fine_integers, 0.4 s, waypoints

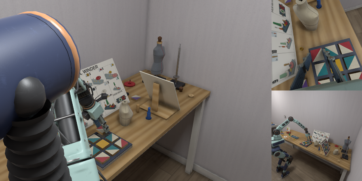R 491 -433 69, 3 -41 -91, -100 -6 -1, 47. Base. Camera -307 223 832, 58 -66 -48, -74 -67 3
49113,-43288,6862,20525,-19331,4513,4661,0,0,0

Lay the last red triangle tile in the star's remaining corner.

49118,-43290,6471,20610,-19257,4541,3780,-3,-19,0
